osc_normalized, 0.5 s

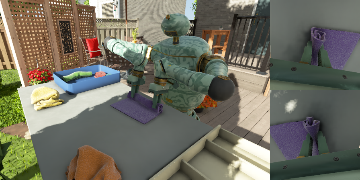R 439 -56 831, 19 0 -98, -98 -11 -19, 14. L 429 121 832, 18 2 -98, 98 7 18, 15. Base. Camera 975 620 1232, -58 -72 -39, -78 62 1

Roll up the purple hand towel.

[-0.057, 0.002, 0.075, 0.002, 0.439, 0.003, 0.84, -0.055, -0.002, 0.079, -0.016, 0.430, 0.008, 0.84, 0.000, 0.000, 0.000]
